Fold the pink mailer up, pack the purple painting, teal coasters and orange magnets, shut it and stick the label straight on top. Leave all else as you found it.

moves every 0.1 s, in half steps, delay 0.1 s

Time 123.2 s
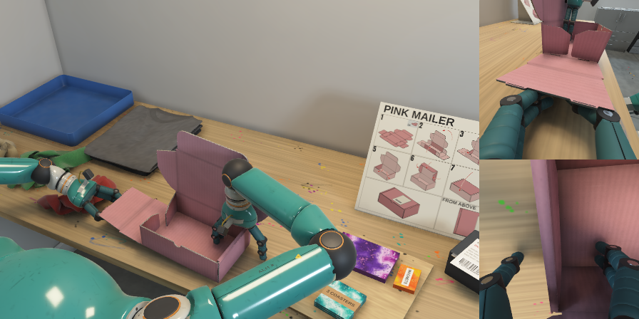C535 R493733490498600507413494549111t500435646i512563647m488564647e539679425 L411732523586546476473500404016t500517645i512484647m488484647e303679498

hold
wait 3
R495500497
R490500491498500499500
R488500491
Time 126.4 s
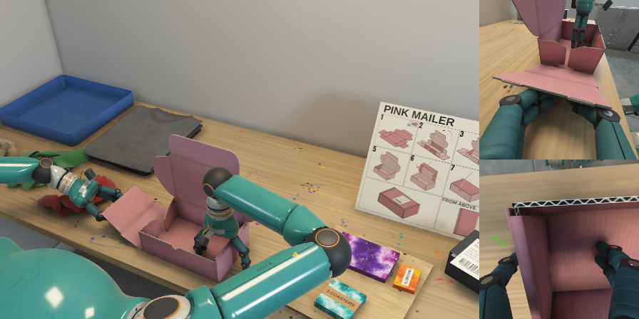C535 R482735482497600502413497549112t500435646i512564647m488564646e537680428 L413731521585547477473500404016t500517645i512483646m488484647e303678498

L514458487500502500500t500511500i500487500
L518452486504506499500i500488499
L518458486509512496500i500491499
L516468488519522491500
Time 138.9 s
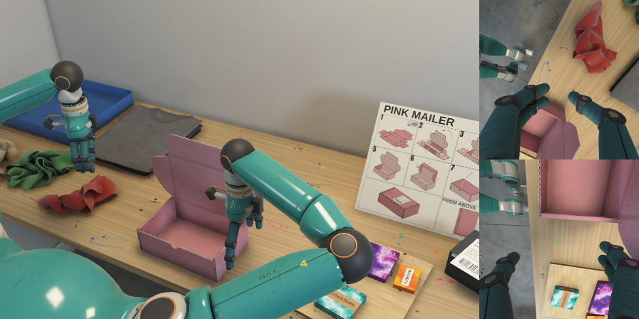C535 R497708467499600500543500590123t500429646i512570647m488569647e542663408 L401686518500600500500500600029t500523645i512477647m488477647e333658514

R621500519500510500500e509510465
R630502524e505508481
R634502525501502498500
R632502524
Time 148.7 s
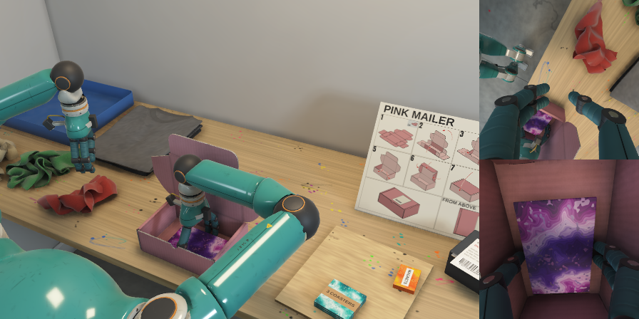C535 R466735494500600500550500586106t500438647i512561647m488561647e524673445 L401686518500600500500500600029t500523645i512477647m488477647e333658514

hold
hold
Rt500502498i500498500m500498500
Rt500501497m500497499
Rt500499496i500497500
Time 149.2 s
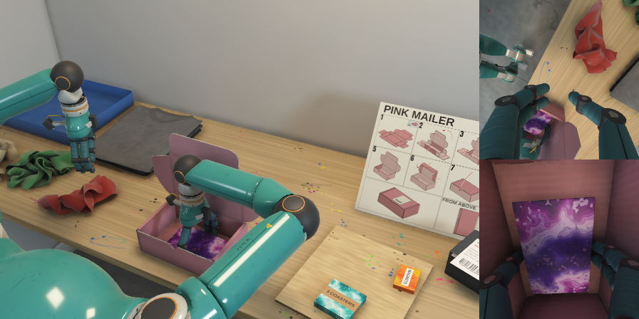C535 R466735494500600500550500586103t500438646i512558646m488558647e524673445 L401686518500600500500500600029t500523645i512477647m488477647e333658514

Rt500500496m500496499
Rt500499498i500497501m500500501
Rt500498500m500502501
hold
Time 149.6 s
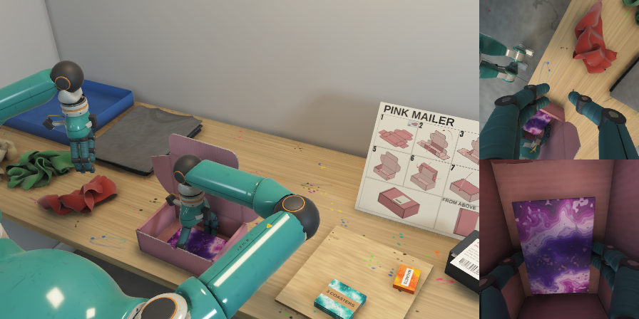C535 R466735494500600500550500586102t500437643i512556647m488557647e524673445 L401686518500600500500500600029t500523645i512477647m488477647e333658514

hold
Rt500505504i500502500
Rt500508504i500503499m500501499
Rt500507504i500504499
Rt500499501i500504499
Ri500506499m500502500
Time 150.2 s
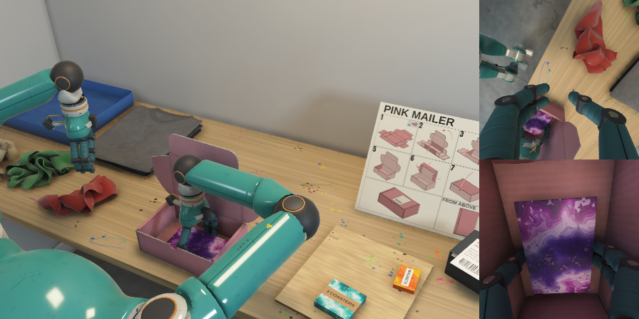C535 R466735493500600500550500586098t500442647i512558646m488558646e524673445 L401686518500600500500500600029t500523645i512477647m488477647e333658514

Rt500495500i500507500m500503501
Rt500493499m500502501
Rt500493498m500501501
Rt500494498i500501500m500499501
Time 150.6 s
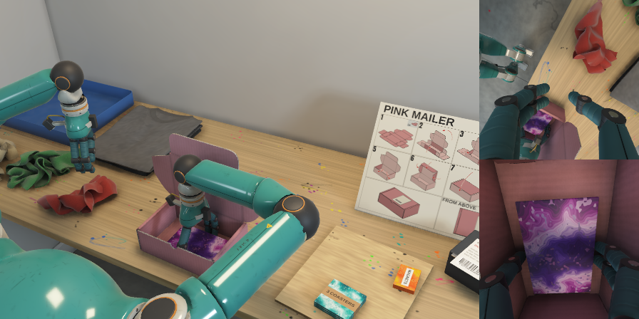C535 R466735494500600500550500586106t500438647i512562647m488560647e524673445 L401686518500600500500500600029t500523645i512477647m488477647e333658514

R500502500t500495497i500498499m500499500
hold
hold
hold
Rt500504501i500502500m500501499
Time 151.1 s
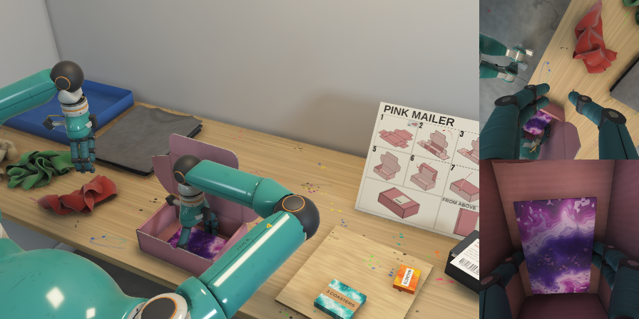C535 R466735494500600501550499586103t500438646i512558647m488558647e524673445 L401686518500600500500500600029t500523645i512477647m488477647e333658514

Rt500506502i500503500m500502499
Rt500508503i500504500m500503499
Rt500504502i500504500m500502500
R501500502i500502500m500500501
R501488502t500501500i500499500
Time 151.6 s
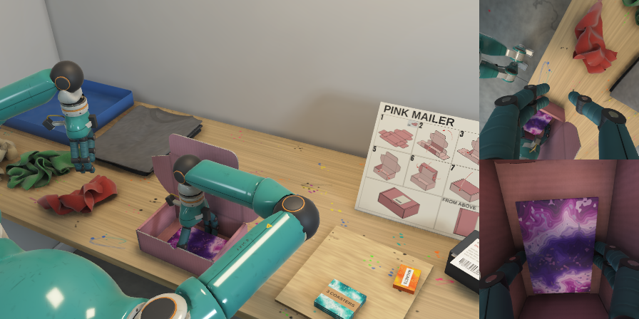C535 R466735493500600500550500586102t500442648i512561647m488560646e524673445 L401686518500600500500500600029t500523645i512477647m488477647e333658514

R501470502t500500499i500497500m500498500
R502448501t500498499m500499500
R500438500e495464495
R500458500t500498499e497474495
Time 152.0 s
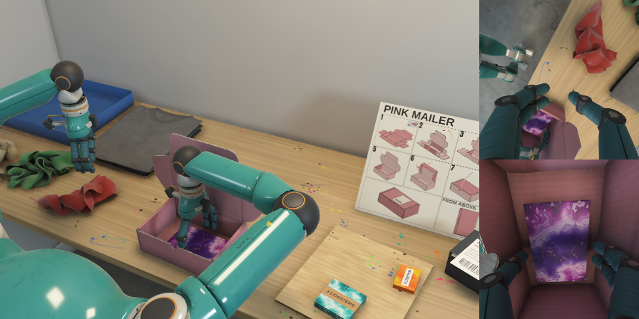C535 R466725494500600500551500586100t500441647i512559647m488559647e524668444 L401686518500600500500500600029t500523645i512477647m488477647e333658514

Rt500498499e498492499
Rt500498499i500501500
Rt500498499 L500500500
hold
R500500500 L501500498
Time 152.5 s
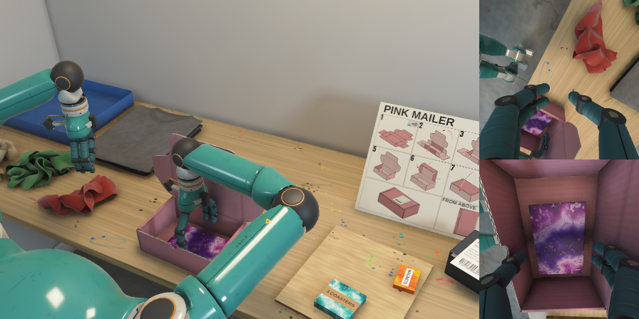C535 R466723494500600500550500586103t500439646i512559647m488559647e523667444 L401686518500600500500500600029t500523645i512477647m488477647e333658514

hold
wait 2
R500464500t500501500
R508432494
R539438463500502500500
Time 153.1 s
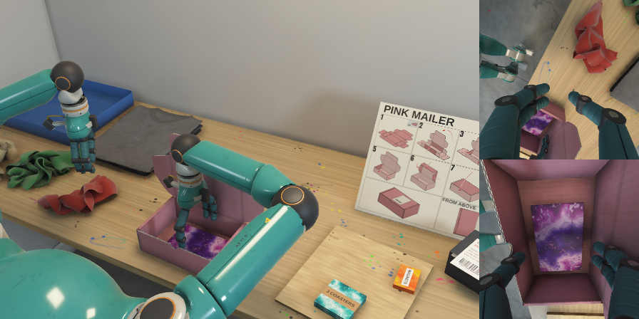C535 R466718494500600500550500586103t500439645i512559647m488559647e523666444 L401686518500600500500500600029t500523645i512477647m488477647e333658514

R575466429500504500500
R592482410500504500500e570490392
R594482409500504500500e561492384
R593482413498504499500e552496379
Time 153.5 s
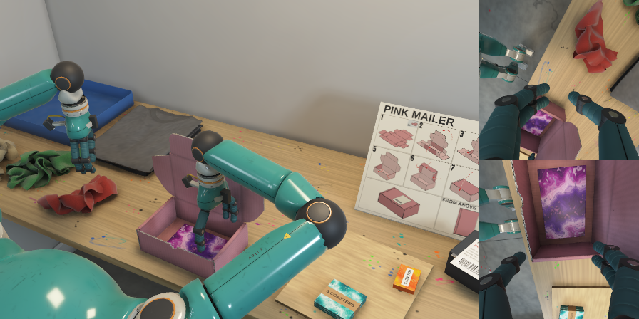C535 R485710476500600501553499585103t500439645i512559647m488559647e537662422 L401686517500600500500500600029t500523645i512477647m488477647e333658514

R598484418498504499500e540498378
R603490430498506499500 L500500500
R611496440498508499500
R617500450498508499500
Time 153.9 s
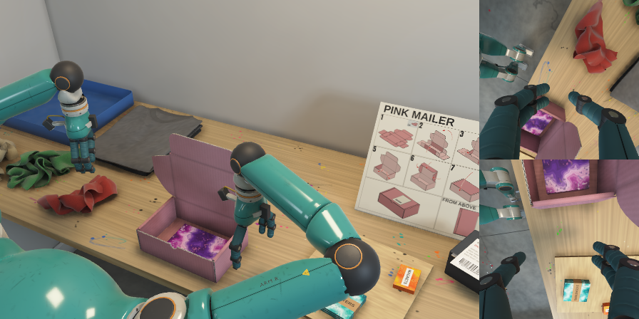C535 R504708462499600501556500583103t500439645i512559647m488559647e543662402 L401686517500600500500500600029t500523645i512477647m488477647e333658514

R619500455499506498500
R621502455499506498500
R621502455498508499500
R619502457498508499500
